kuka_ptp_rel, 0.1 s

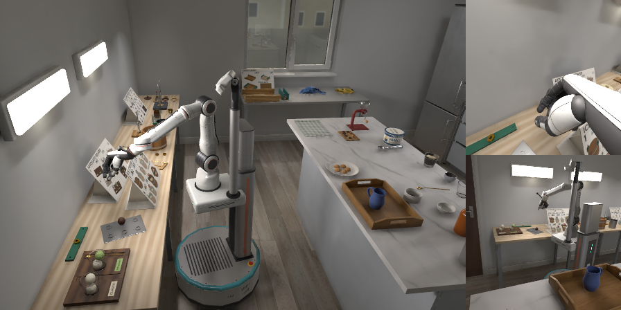R joints -17 -7 121 -70 48 112, 637 56 306, 49 19 -85, 48 -87 8, 1, tips 21 50 177, 29 79 176, 7 67 151, -14 53 137, -25 46 102. Torso joints 472. Base. Camera 484 1684 1242, -29 -83 -47, -95 32 1

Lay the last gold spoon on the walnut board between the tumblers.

PTP_REL {A1 4.74, A2 -2.21, A3 2.25, A4 -1.64, A5 -6.69, A6 -0.87}
GRIP(2.7)
SET_index({index_x 0.0, index_y 1.2, index_z 0.8})
SET_middle({middle_x 0.1, middle_y 0.4, middle_z 1.4})
SET_ring({ring_x 0.0, ring_y 0.2, ring_z 1.3})
